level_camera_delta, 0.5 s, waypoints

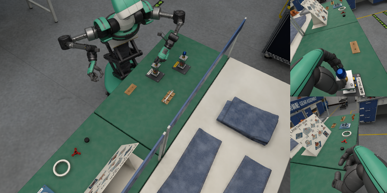R -288 1303 984, 60 67 -44, -60 2 -80, 7, tips 17 32 106, 18 63 108, 7 43 74, -10 40 66, -21 39 59. L 113 1387 1242, -33 93 13, 35 -1 94, 26, tips 15 -25 124, 24 -66 125, 6 -65 124, -10 -43 56, -22 -42 51. Base. Camera 1574, 1 84 55, 100 -2 0

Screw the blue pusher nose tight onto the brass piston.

R500501500500499500501t500500500i500500500m500500499r500500500l500500499 L498500501503397477505t500502500i500497500m500496501r500503507l500502505 B500500500
